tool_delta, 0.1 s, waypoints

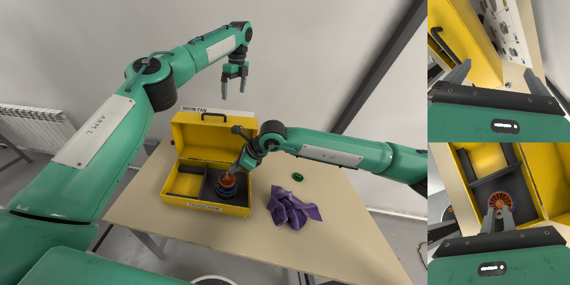R 75 430 360, -43 88 17, 37 0 93, 17. L 88 238 627, 0 100 0, 73 0 69, 110. Base. Camera 631, 0 64 77, 100 0 0

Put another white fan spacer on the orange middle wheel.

R514501510500500499483 L500500500 B500500500
